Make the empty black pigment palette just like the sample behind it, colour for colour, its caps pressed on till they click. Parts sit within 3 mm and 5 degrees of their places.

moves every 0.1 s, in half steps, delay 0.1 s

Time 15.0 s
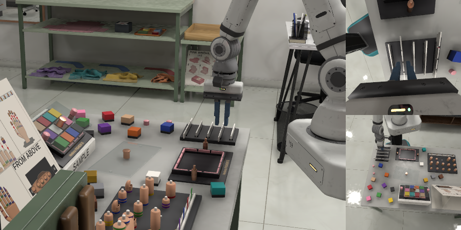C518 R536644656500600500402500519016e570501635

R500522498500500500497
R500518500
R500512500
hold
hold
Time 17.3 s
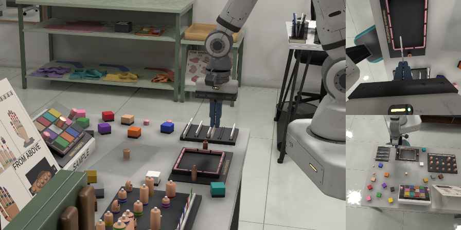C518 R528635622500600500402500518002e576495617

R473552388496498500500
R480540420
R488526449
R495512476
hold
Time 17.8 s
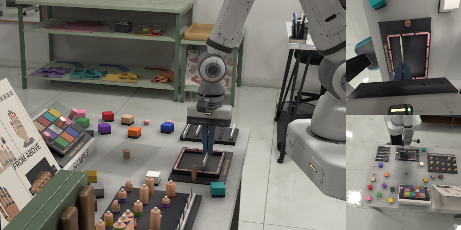C518 R523645600500600498402500518002e563501606

R500502498
hold
hold
R500506500500502502500
R500514500
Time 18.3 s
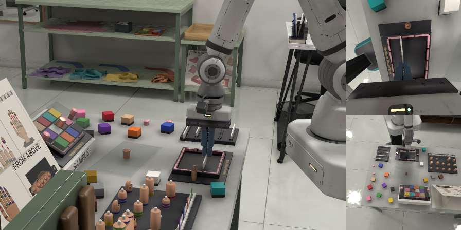C518 R523645600500600498402500518002e562502606

R500518500
R498514500
R500510502
R500508502
R500508502
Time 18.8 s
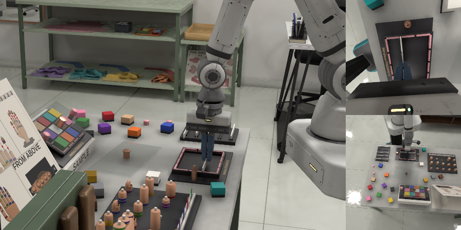C518 R523649600499600498402499519002e559503605

R500506502502500500500
R500506500504500500500
R500506500506500499500
hold
hold
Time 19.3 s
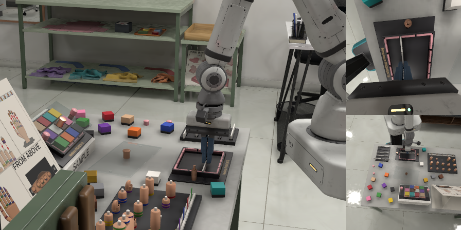C518 R523650600499600500402499518002e557504605

hold
R500504500502500500511
hold
hold
hold
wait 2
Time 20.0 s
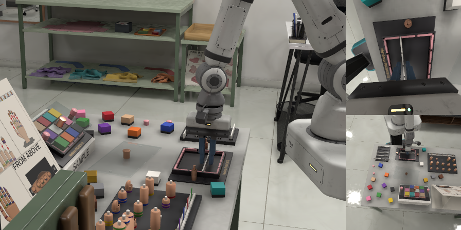C518 R523650600499600501402499518013e557505604

R500498500
hold
hold
hold
R500488500
R500474502
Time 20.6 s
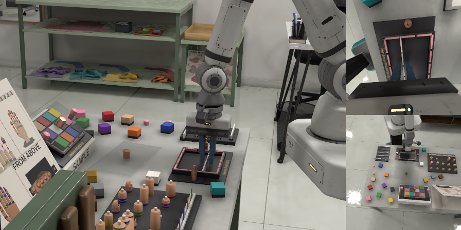C518 R523650600499600501402499518013e557505604

R499458512
R497450527500500500503
R490452554
R485464578
R482482603
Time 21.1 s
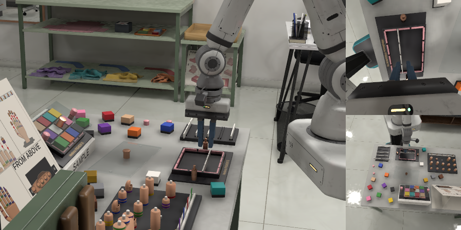C518 R522641605499600501402499518016e566500608

R479492615500500498500
R478498621
R476500622500500500500
R478504623
R478508621500500500500
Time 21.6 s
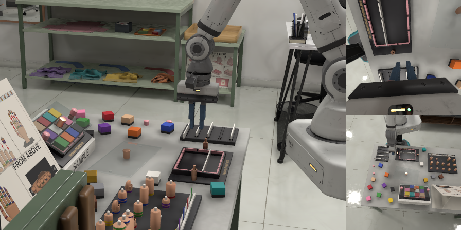C518 R516638636500600500402500518016e565501621

R479514611
R481518597
R488516570
R493510543
R496504519
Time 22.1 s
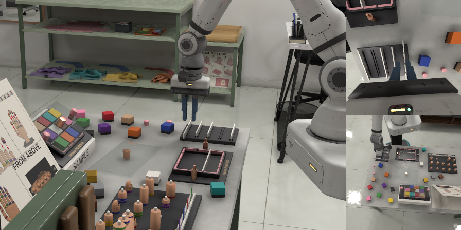C518 R511641659500600500402500518016e560506635

R497502506
hold
R500500500
hold
R500504500
R500514500
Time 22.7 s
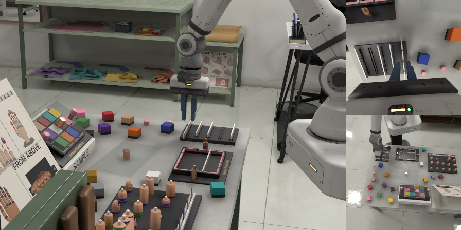C518 R511642660500600500402500518016e559507636

R498524500
R498530502
R500528502500500500497
R500520500
R500510500
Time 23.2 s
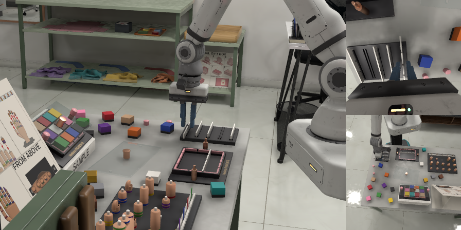C518 R511648661500600500402500518013e556510638

hold
R500500500
R502500500500500500487
hold
hold
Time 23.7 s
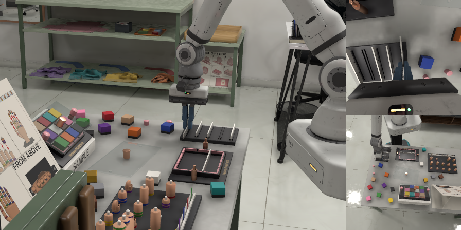C518 R511649661500600500402500518004e555511639

hold
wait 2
R500488500
R500476496
R500460486
R502454468
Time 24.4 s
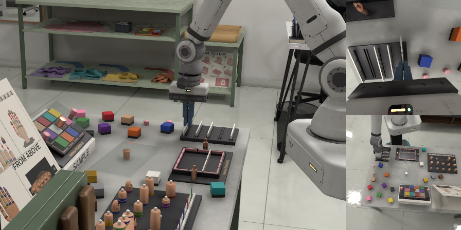C518 R511646660500600500402500518002e556509638

R502456435
R505468403498500500500
R505486375
R506502360496500500500
R507518352
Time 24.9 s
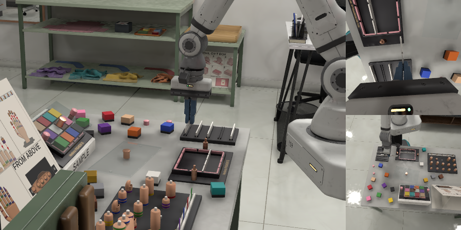C518 R512638639499600500402499518002e562503626

R507526352496500500500
R506530364
R506528382
R504522415
R504514445
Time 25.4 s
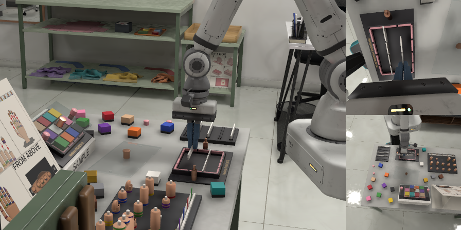C518 R513644609499600499402499518002e559503610

R501508476
R501504492498500500500
hold
hold
R500504500
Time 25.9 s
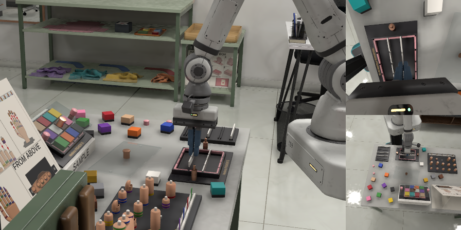C518 R514646602499600498402499518002e557504607

R498510500
R498514500
R500514500
R500510500
R500508502500500502500
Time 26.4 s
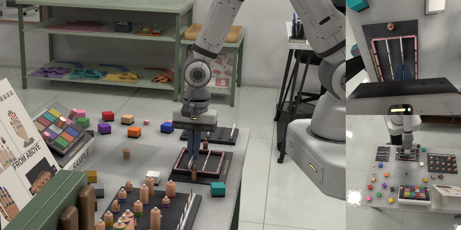C518 R514648601499600498402500519002e555506607

R500506502
R500506502
R500506500504500500500
R500506498506500499500
R500504498
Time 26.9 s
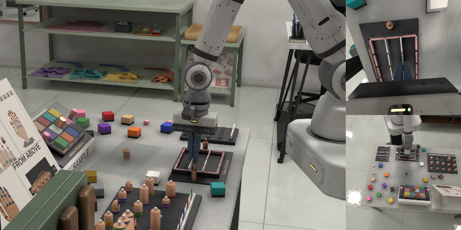C518 R514650602499600499402499518002e554506606

hold
hold
R500500500500500500511
hold
hold
hold
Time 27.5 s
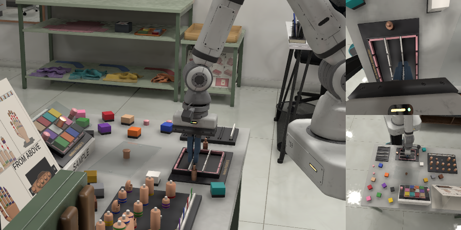C518 R514650602499600500402499518008e553507606

hold
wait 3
R500488500
R500474502
R502456514
R506448532500500498503
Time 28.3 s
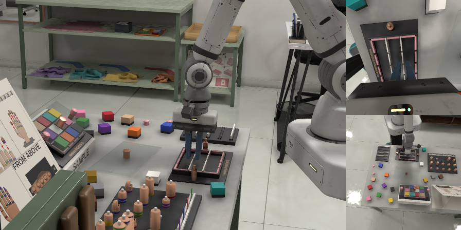C518 R514647602499600500402499518013e555506606

R507452564
R509464594
R512480621
R514492635
R515502643
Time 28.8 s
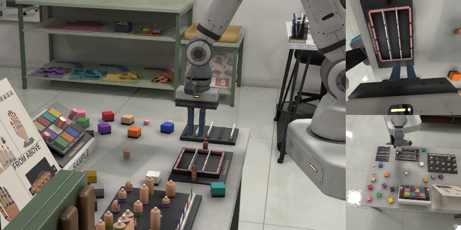C518 R516638623499600500402499518016e564500615

R513510643
R514516633
R512520615
R510518583
R504514554
